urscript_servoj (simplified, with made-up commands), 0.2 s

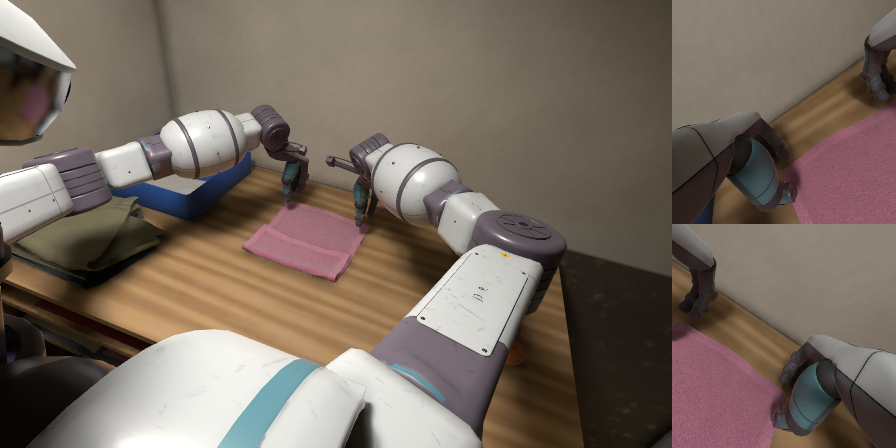R joints 98 21 -90 66 58 -61 53, 924 -41 55, -9 0 -100, 100 1 -9, 41, tips 21 27 153, 30 88 154, 6 89 154. L joints 85 29 -65 65 51 -67 31, 938 184 57, -10 0 -100, -99 5 10, 40, tips 21 -28 153, 30 -88 154, 6 -88 154. Torso joints 515. Base. Camera 16 -247 683, 77 24 -58, 35 -93 9
right: servoj([1.7027, 0.3697, -1.5623, 1.1546, 1.0056, -1.0729, 0.9168])
right: rq_move(167)
right: set_thumb([0.021, 0.027, 0.153])
right: set_index([0.030, 0.088, 0.154])
right: set_middle([0.006, 0.089, 0.154])
left: servoj([1.4897, 0.5012, -1.1270, 1.1410, 0.8849, -1.1621, 0.5492])
left: rq_move(169)
left: set_thumb([0.021, -0.028, 0.153])
left: set_index([0.030, -0.088, 0.154])
left: set_middle([0.006, -0.088, 0.154])
set_torso([0.515])
set_base([0.000, 0.000, 0.0000])

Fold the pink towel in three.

right: servoj([1.7022, 0.3690, -1.5666, 1.1552, 0.9772, -1.0548, 0.9367])
right: rq_move(168)
right: set_index([0.030, 0.089, 0.154])
left: servoj([1.4910, 0.4949, -1.1299, 1.1346, 0.8654, -1.1443, 0.5523])
left: set_thumb([0.021, -0.027, 0.153])
left: set_middle([0.006, -0.089, 0.154])
set_base([0.000, 0.000, -0.0004])
